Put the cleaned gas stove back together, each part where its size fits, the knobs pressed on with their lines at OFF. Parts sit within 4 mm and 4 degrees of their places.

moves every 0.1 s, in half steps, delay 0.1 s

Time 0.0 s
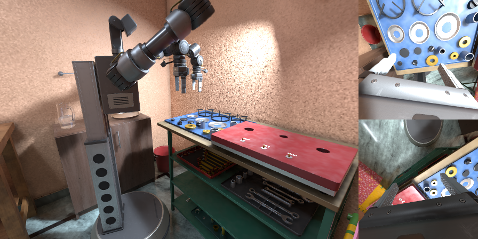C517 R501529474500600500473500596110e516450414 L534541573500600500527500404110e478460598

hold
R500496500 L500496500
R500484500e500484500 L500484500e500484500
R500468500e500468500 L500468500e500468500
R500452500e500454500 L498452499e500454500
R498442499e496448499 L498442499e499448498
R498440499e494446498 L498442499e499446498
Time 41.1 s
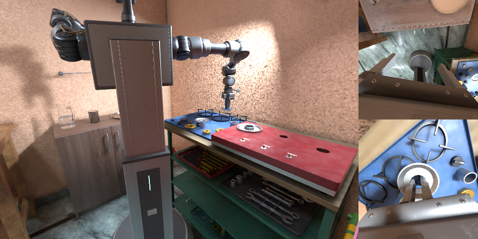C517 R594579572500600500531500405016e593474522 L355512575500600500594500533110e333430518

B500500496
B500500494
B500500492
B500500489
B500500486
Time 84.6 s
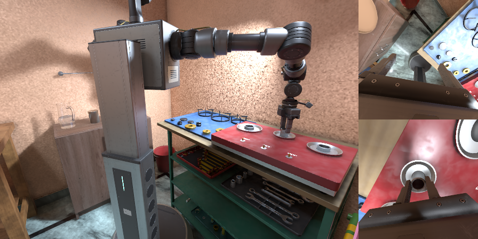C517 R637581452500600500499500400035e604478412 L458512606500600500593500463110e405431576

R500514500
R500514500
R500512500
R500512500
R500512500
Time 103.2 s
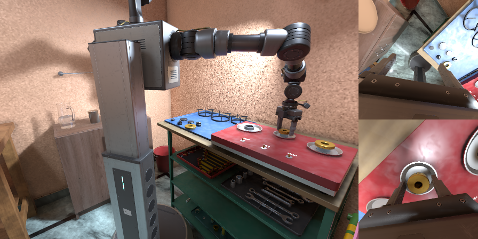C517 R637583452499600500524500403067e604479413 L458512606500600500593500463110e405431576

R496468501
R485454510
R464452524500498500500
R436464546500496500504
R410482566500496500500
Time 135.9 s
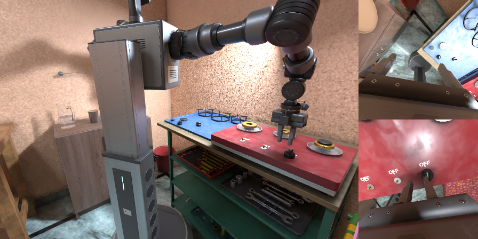C517 R605574411501600500559500419029e574472371 L458511605500600500593500463110e404431577

R434510636500518500500e575522568
R432512637500520500500e585524588
R430510638500522500500e596520611
R432510637501524502500e595520633
R430510638501526502503
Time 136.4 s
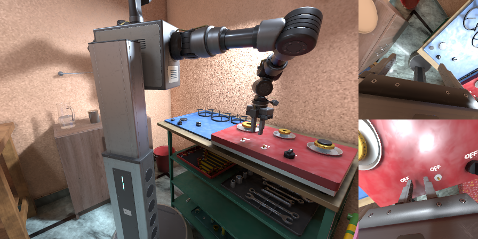C517 R589576443501600500545500411029e595477394 L458511605500600500593500463110e404431577

R433510634500528500500
R432510635500528500500
R432510635500528500500
R430510638501526502500
R430510638501526502500
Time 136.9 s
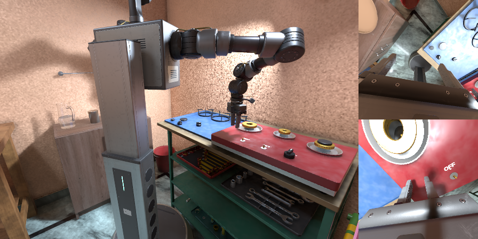C517 R573579475500600500525500403032e609481440 L458512606500600500593500463110e404431577

R432510635500526500500e486512694
R432510635500526500500e468508686
R432510635500524500500
R432510637502522499500
R432510635502520499500
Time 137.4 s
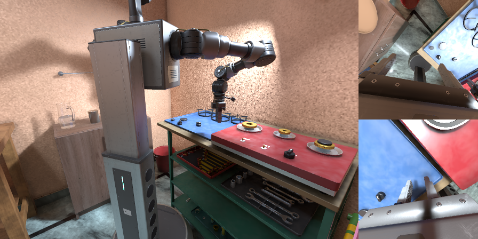C517 R559581504500600499507499400032e604484475 L458512606500600500593500463110e404431577

R432510635502518499500
R432510635501516502500
R434512630501512502500e418510606
R437514622e415510597
R453520595502502499500e431510571
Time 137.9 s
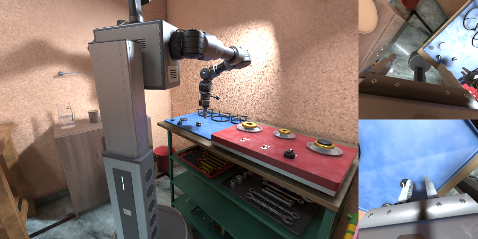C517 R543584536500600500492500400032e587487505 L458512606500600500593500463110e404431577

R470526561
R487526527
R497518508
hold
hold
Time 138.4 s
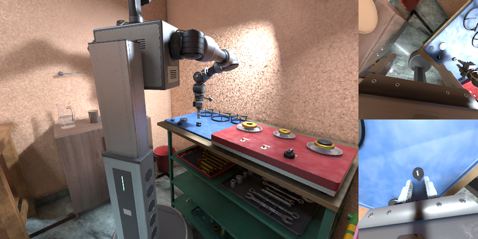C517 R535589549500600500492500400032e576490515 L458512606500600500593500463110e404431577

R500500500
hold
hold
R499516498500502500500
R497534499500504500500
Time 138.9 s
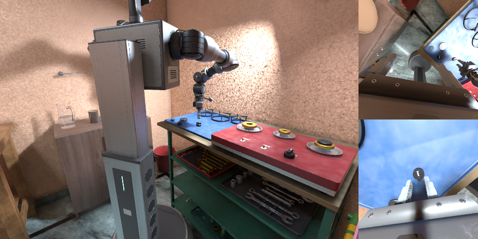C517 R536589550500600500492500400032e576490515 L458512606500600500593500463110e404431577

R497550499
R498550501
R500540500
R500528500500500500468
hold
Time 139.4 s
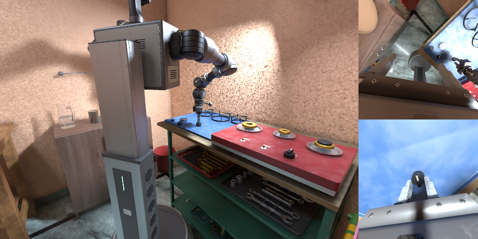C517 R535599550500600500490500401032e574498515 L458512606500600500593500463110e404431577

hold
hold
hold
R500500500
hold
hold
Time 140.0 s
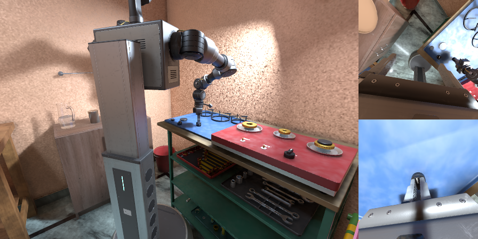C517 R535601549500600500490500401011e574498515 L458512606500600500593500463110e404431577

R501478497
R505456490
R515442466500498500500
R526444434500494500500
R541452401500490500500e570464437
R552460378498484501500e578466419
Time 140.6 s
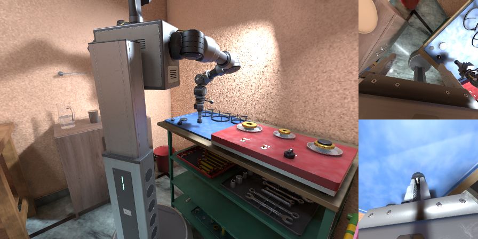C517 R538592544500600500491500400011e580493511 L458512606500600500593500463110e404431577

R558466367498480501500e580466406
R560466364498476501500e577474392
R557466363498474501500e571474383
R557466363498472501500
R558466365500472500500
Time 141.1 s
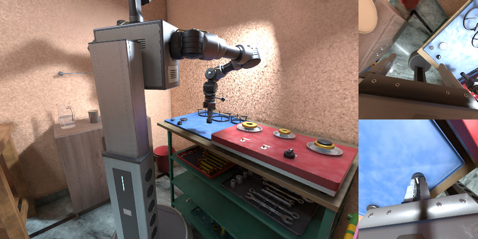C517 R552582511500600500510500400011e601484482 L458512606500600500593500463110e404431577

R558468365500470500500
R558472365499470498500
R559478362497470499500
R559482362498470501500
R559482362500470500500
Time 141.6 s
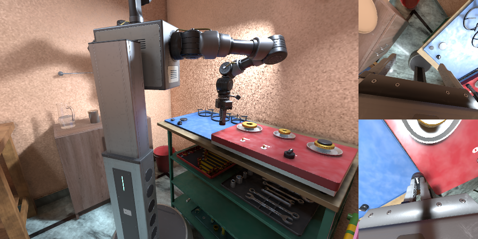C517 R566575479500600500534500406011e609480439 L458512606500600500593500463110e404431577

R557482363500470500500
R557482363499472498500
R557482363500474500500
R558482360500478500500
R557482363500482500500e384462347
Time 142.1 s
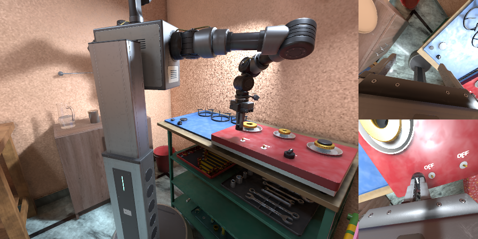C517 R578572450500600500553500415011e597477398 L458511605500600500593500463110e404431577

R558484365499486498500e394454384
R549496387e416464421
R538512415499496498500e439488446
R522528451e472508476
R513532478e493512494
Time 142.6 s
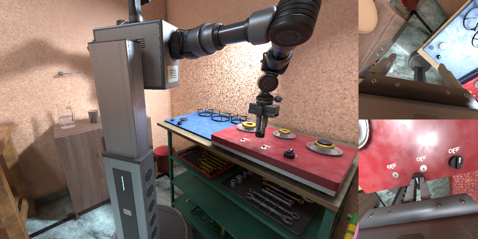C517 R591571420500600500560500420011e573471370 L458512605500600500593500463110e404431577

R504526494e503516501
R502514499e500508500
hold
R497502499
hold
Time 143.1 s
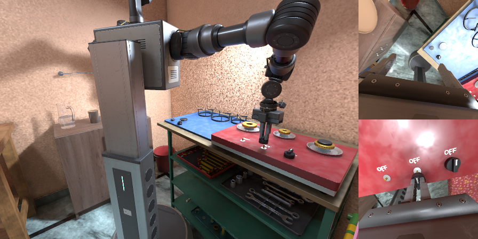C517 R592575418500600500561500420011e573473370 L458512606500600500593500463110e405431576

hold
hold
R504504505
R509508507
R512510510
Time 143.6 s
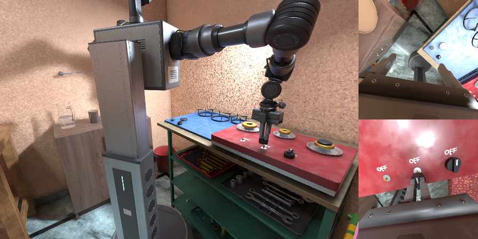C517 R593576419500600500561500420011e574473371 L458511605500600500593500463110e405431576

R512512510
R509514507
R503518503
R500520500
R499522498
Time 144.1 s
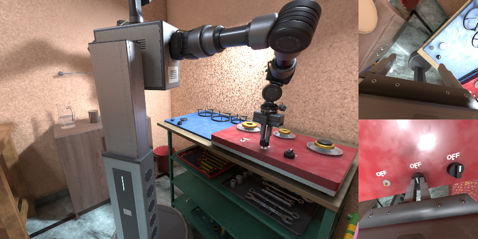C517 R594580420500600500561500421011e577475373 L458512606500600500593500463110e405431576

R499518498
hold
hold
R498498501
hold
R498504501
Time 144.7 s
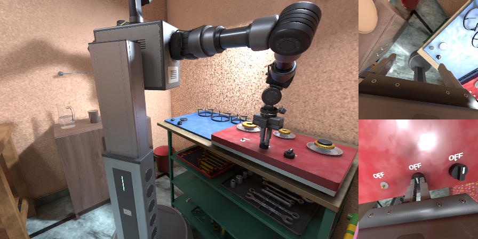C517 R594582420500600500561500420011e577476374 L458512606500600500593500463110e404431576

R500512500
R500518500
R500524500
R500526500e503516503
R500528500
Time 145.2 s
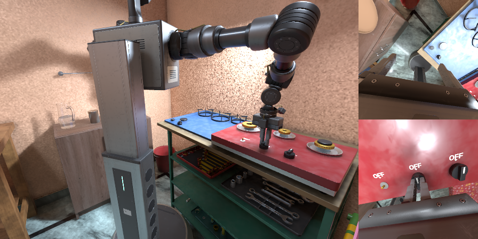C517 R594582420501600500561499420011e578476374 L457512606500600500593500463110e404431577

R498520501
R498510501
R499502498
R498496501
R498494501
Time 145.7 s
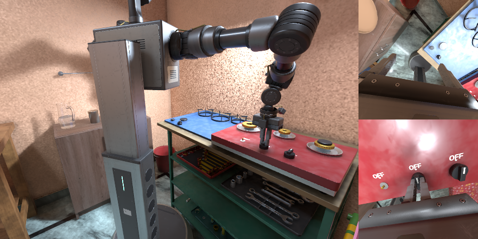C517 R595583420500600500561500421011e578476374 L458512605500600500593500463110e404431577

hold
hold
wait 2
R498498501
hold
hold
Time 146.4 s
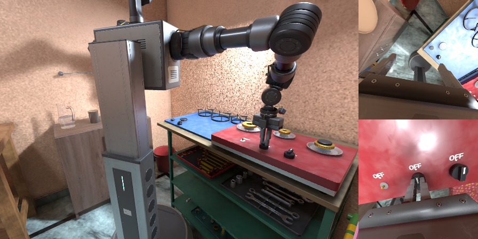C517 R595583420500600500561500420011e578476374 L459511605500600500593500463110e405431576

hold
R500500500
hold
hold
hold
R500500500500500500518
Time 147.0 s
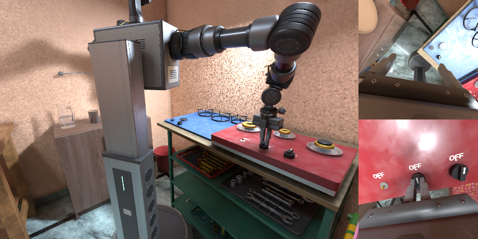C517 R595583420500600500561500420011e578476374 L458512606500600500593500463110e404431577

hold
hold
hold
R498494501
R501472504500502500500
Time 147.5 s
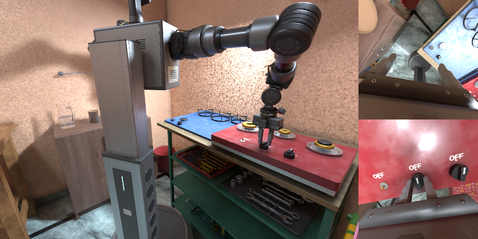C517 R595583420500600500561500420029e578476374 L458512606500600500593500463110e404431576

R508452514500506500490
R525450538500520500500
R537464559500532500489e540502538
R541482562500534500500
R532494550500526500500
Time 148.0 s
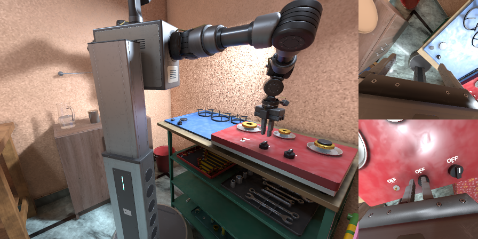C517 R600573429500600500547500412018e583474379 L458511606500600500593500463110e404431577

R517500528
hold
hold
R499498496500500500500
hold
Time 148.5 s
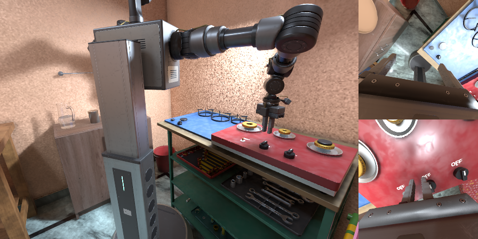C517 R602573432500600500541500409018e586474382 L458511605500600500593500463110e404431577

hold
B500500503
B500500512
B500500525
R497498503 B500500538
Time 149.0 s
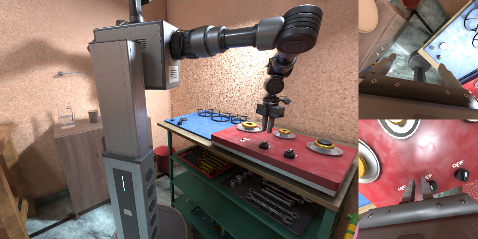C517 R603574437500600500544500410018e588474386 L454511605500600500594500466110e401431575

L494502502 B500500548
R497498505 L494502502 B500500558
B500500567
R498500502 B500500573
L498498498 B500500578
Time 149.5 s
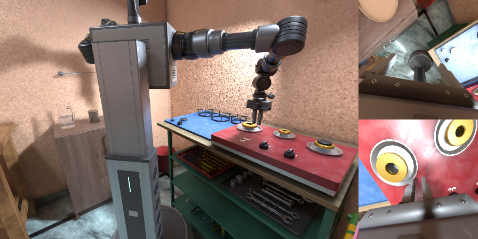C517 R603573471500600500562500422018e599474418 L421512603500600500599500487110e375431562

B500500581
R500498500 B500500583
L498500500 B500500581
L498500500 B500500578
B500500573
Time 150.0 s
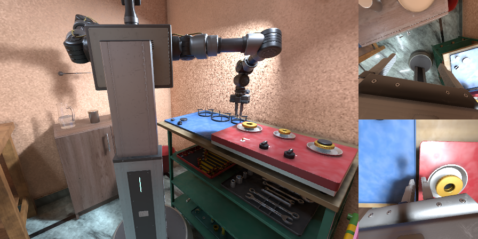C517 R591573515500600500582500443018e603474463 L378512589500600500599500516110e347431537

B500500567
B500500558
L502500501 B500500548
R501500498 B500500537
B500500525
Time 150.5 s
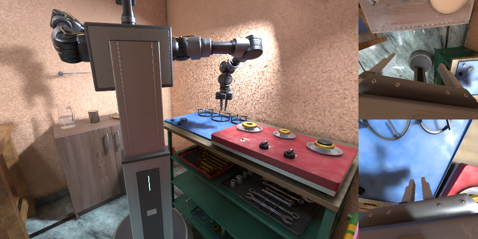C517 R576573541500600500592500460018e598474493 L353512573500600500594500535110e332431516

R503502497 L504498500 B500500512
L506498502
R503500497
L502500501
hold
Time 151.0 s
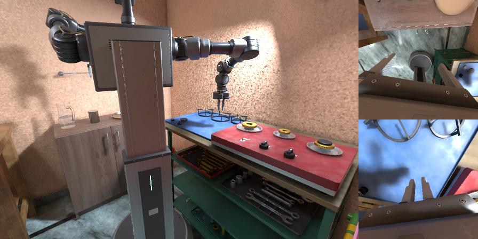C517 R575573544500600500592500462018e597474495 L351511571500600500593500537110e331431513

hold
hold
R500500500
hold
hold
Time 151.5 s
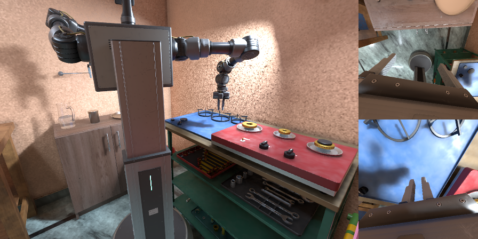C517 R574573544500600500592500462018e597474495 L351512571500600500593500537110e331431513

hold
hold
R496500520500504500500
R491502544500512500500
R485506578500526500500
R480508606500542500500
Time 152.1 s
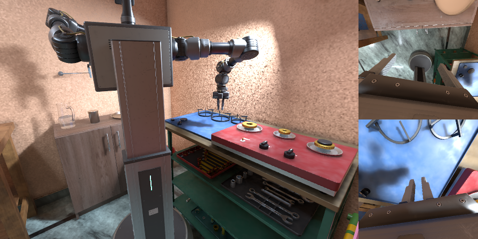C517 R574573547500600500591500459018e597474499 L351511571500600500593500537110e331431513

R477508629500558500500
R475508635500572500500
R474508636500580500500
R473508638501586498500
R475508639501586498500
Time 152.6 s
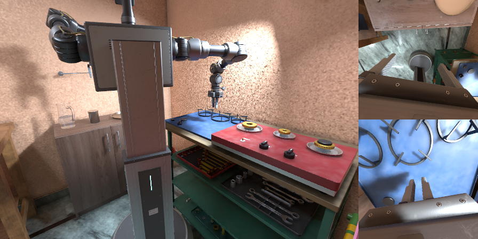C517 R569575575499600500562500422018e590477526 L351512572500600500593500537110e331431513

R475508639501584498500e431508621
R476508637500576500500
R476506637503566499500
R476512626501548498500
R479518610501532498500
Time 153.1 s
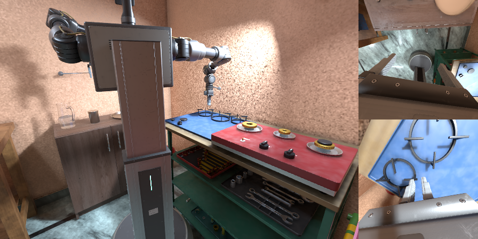C517 R562578611499600500497500400018e568481560 L351512572500600500593500537110e331431513

R486522576501516498500
R494526541
R500520515
R502512505
hold
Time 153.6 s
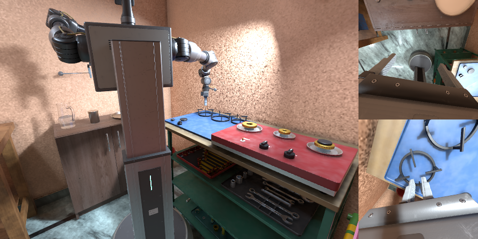C517 R559582625500600500487500401018e556486570 L351512572500600500593500537110e331431513

hold
hold
R503518499
R505534498
R503546497
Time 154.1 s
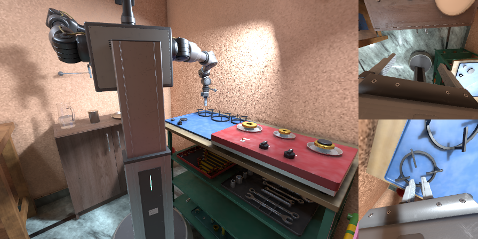C517 R560584625500600500487500401018e556487570 L351512571500600500593500537110e331431513

R500544500
R500536500
R500524500500500500522
R500512500
R500506500
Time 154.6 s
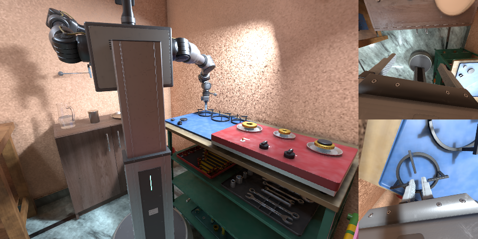C517 R560593625500600500487500401018e551493571 L351512572500600500593500537110e331431513

hold
hold
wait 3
R502478496
R506450492
R525412476502500501500
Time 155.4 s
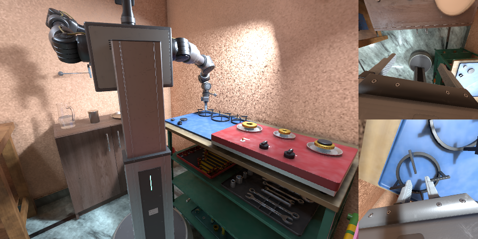C517 R560592625500600499487499401034e554491570 L351512572500600500593500537110e331431513

R547394450502498501500
R574410420502496501500e608434417
R589438398499492502500
R598468382499490502500
R598478378500488500500
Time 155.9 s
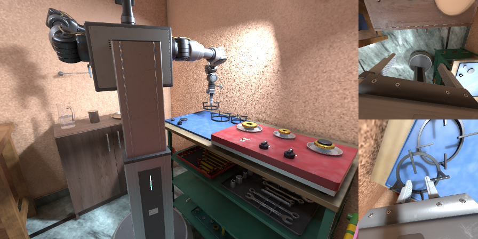C517 R575574609500600500491500400034e577478551 L351511571500600500593500537110e331431513

R593482374500488500500
R591482369500488500500
R584482364500490500500
R580482362500490500500e548502366
R572484367500492500500e537490373
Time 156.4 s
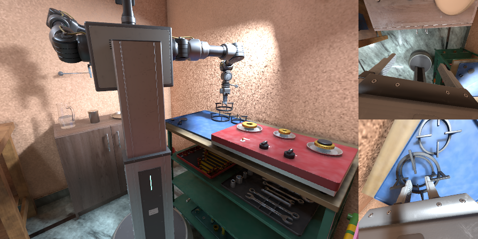C517 R597570579500600501501501400034e593477520 L351512572500600500593500537110e331431513

R562486376499494502500e525478387
R546488404498496499500e513466421
R530490437
R512492470
hold
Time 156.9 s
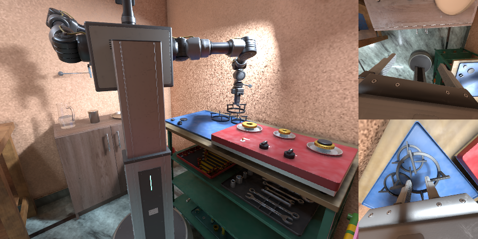C517 R608568556500600500505500400034e596473503 L351511571500600500593500537110e331431513

hold
R500498500
hold
hold
B500500498
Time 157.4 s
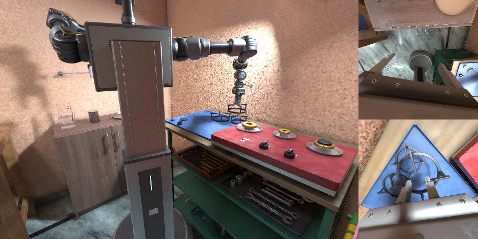C517 R609568555500600500505500400034e596472502 L351512572500600500593500537110e331431513

B500500488
B500500472
R502498494 L502500501 B500500453
L506498500 B500500440
R506500494 B500500432
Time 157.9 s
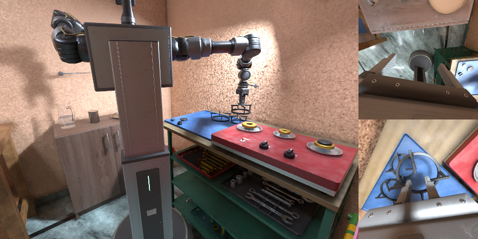C517 R615568544500600500498500400034e599472491 L359512578500600500595500530110e336431521

R503498497 B500500431
B500500434
B500500443
B500500457
R496496504 B500500473
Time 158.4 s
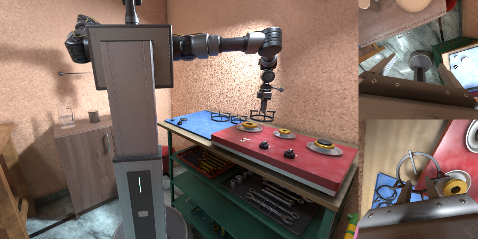C517 R633568498500600500473500404034e604472449 L394511596500600500600500505110e358431548

L496500500
R496496506 L494502500
hold
hold
hold
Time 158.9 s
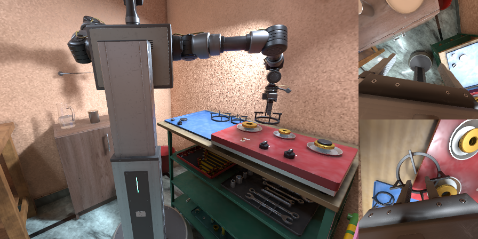C517 R634568494500600500470500405034e604472447 L398512598500600500600500502110e359431550

L500498498
hold
hold
hold
R503486480
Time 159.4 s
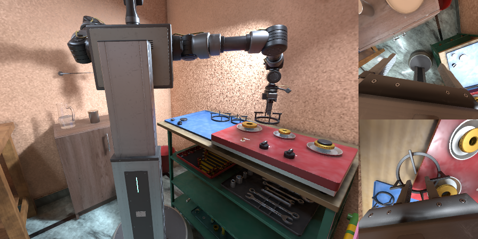C517 R634568493500600500470500405034e604472447 L398512597500600500600500502110e359431550

R510474454500498500500
R521464413500496500500
R529462383500494500500
R536470359500492500500e467472421
R536478351500490500500e467478429
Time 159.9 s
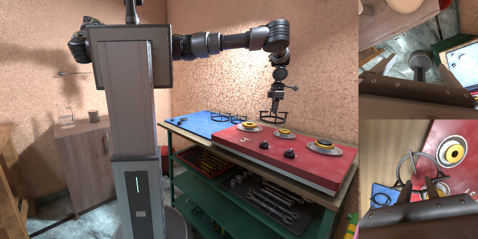C517 R639562477500600500473500404034e599467435 L398512598500600500600500502110e359431550

R538486349500488500500e470484441
R538488349500488500500
R538490349500488500500
R538492349498488498500
R538494349498490498500
